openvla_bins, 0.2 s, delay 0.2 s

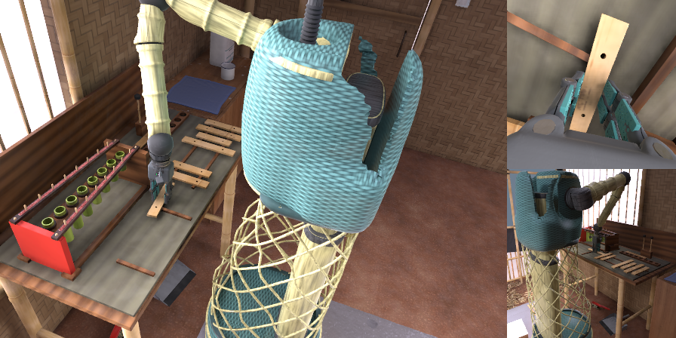R -346 98 1463, -12 80 59, -98 -19 6, 35. Base. Camera 1084, 10 -76 -64

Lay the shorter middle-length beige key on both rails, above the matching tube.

131 109 113 128 128 128 63 128 128 128
